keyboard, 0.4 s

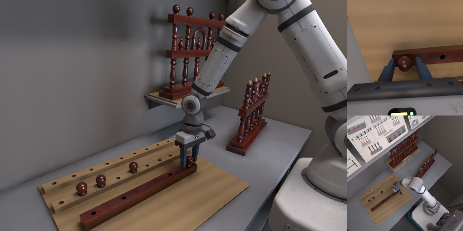R 80 436 685, 0 100 0, -74 0 -67, 47. Base. Camera 494, 2 36 93, 100 -6 0

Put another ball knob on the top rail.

> a23 r41 s4
